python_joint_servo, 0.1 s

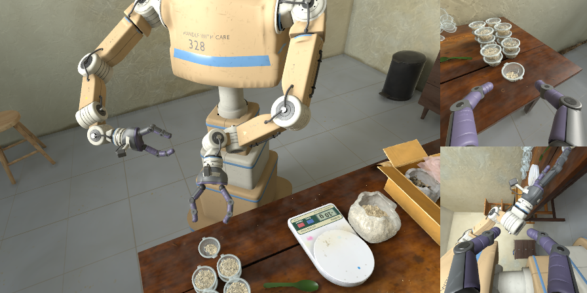R joints 57 33 -82 70 -32 58 -147, 380 -54 918, -21 98 -8, 2 -7 -100, 46, tips 0 -31 146, 0 31 147. L joints 46 7 -104 74 56 -79 152, 505 137 783, 80 26 -54, 31 -95 0, 74, tips 0 46 146, 0 -45 146. Torso joints 497. Camera 897 426 1458, -66 -38 -65, -42 90 -10
right.servo_j([0.996, 0.580, -1.428, 1.221, -0.561, 1.009, -2.562])
right.gripper.move(0.046)
right.move_thumb(0.000, -0.031, 0.146)
right.move_index(0.000, 0.031, 0.147)
left.servo_j([0.801, 0.128, -1.820, 1.283, 0.980, -1.383, 2.647])
left.gripper.move(0.074)
left.move_thumb(0.000, 0.046, 0.146)
left.move_index(0.000, -0.045, 0.146)
torso.move(0.497)

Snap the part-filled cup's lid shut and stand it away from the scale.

right.servo_j([0.996, 0.580, -1.428, 1.222, -0.561, 1.008, -2.562])
right.move_index(0.000, 0.032, 0.146)
left.servo_j([0.924, 0.106, -2.010, 1.389, 1.152, -1.568, 2.617])
